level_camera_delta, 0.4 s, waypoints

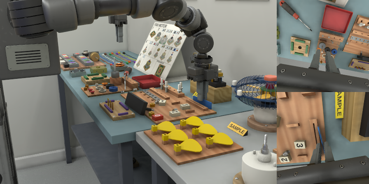R 230 380 1200, 0 100 1, 88 0 48, 11. L -95 200 1568, 0 100 0, 37 0 -93, 17. Base. Camera 1274, -1 28 96, 100 3 0

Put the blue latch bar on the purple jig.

R500497500500500500489 L500500500 B500500500
